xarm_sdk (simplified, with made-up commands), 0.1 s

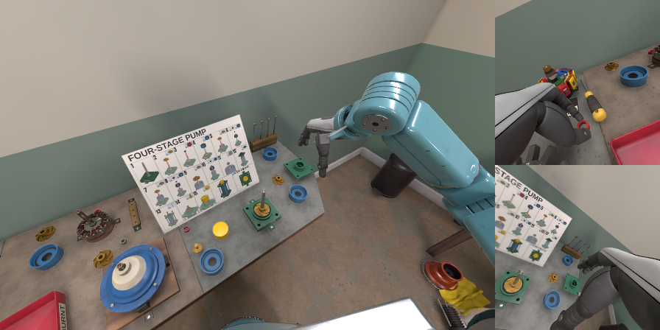R 433 -250 333, 0 0 -100, 100 0 0, 96, tips 15 -12 123, 21 106 124, 4 106 125. L 269 701 71, 19 -28 -94, -83 -56 0, 9, tips 15 -29 125, 15 -61 126, 7 -45 63. Base. Camera 117 -16 665, 68 -14 -72, -20 -98 0
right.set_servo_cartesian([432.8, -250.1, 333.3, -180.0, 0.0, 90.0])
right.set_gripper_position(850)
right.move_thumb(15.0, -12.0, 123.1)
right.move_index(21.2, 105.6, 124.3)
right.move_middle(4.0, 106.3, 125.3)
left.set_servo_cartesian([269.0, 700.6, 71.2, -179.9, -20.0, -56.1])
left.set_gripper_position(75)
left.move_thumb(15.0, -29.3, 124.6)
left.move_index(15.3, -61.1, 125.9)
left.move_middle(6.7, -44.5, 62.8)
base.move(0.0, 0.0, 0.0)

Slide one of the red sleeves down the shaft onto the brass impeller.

right.set_servo_cartesian([433.2, -250.0, 333.2, -180.0, 0.0, 90.0])
left.set_servo_cartesian([291.3, 706.1, 122.2, -179.9, -20.0, -58.6])
left.set_gripper_position(0)
left.move_thumb(15.8, -36.6, 122.7)
left.move_index(16.4, -53.7, 123.8)
left.move_middle(6.7, -44.5, 64.8)
base.move(0.0, -0.1, 0.0)
